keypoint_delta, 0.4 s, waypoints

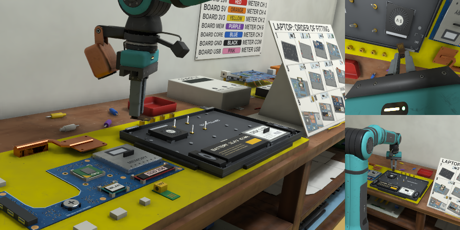R -52 216 807, 0 100 0, -21 0 -98, 15. Camera 1086, 3 27 96, 100 -10 0

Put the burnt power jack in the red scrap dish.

R509500613481500484519500519
